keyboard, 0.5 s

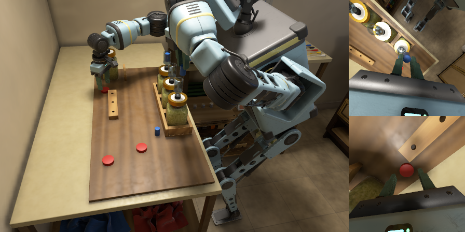R -305 680 1035, 0 100 -1, -31 -1 -95, 57. L 53 417 782, 14 98 11, 64 -1 -77, 20. Base. Camera 735, 3 64 77, 100 -5 0

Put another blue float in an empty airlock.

L> a9 f15 w12 q2 x6
